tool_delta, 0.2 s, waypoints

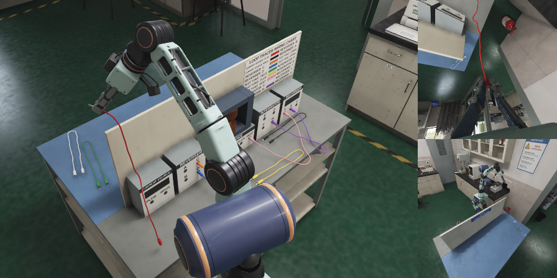R -295 614 757, -62 78 9, -14 0 -99, 11. Base. Camera 2096, 0 70 71, 100 0 0

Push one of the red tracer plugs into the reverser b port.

R500500500500500500489 B500500500
